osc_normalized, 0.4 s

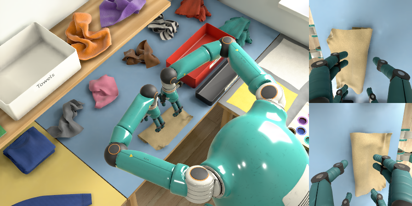R 479 -77 61, -3 1 -100, -100 4 3, 60, tips 0 -39 146, 12 38 146, -12 38 147. L 487 39 63, -1 -1 -100, 100 -4 -1, 59, tips 0 39 146, 12 -38 147, -12 -38 147. Base. Camera -197 725 1614, 40 -41 -82, -76 -65 -4

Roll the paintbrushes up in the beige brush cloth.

[0.007, -0.045, -0.094, 0.003, -0.012, 0.000, 0.05, 0.000, 0.000, 0.000, 0.000, 0.000, 0.000, 0.000, 0.000, 0.000, 0.010, -0.054, -0.092, 0.002, -0.013, 0.000, 0.06, 0.000, 0.000, 0.000, 0.000, 0.000, 0.000, 0.000, 0.000, 0.000, 0.000, 0.000, 0.000]
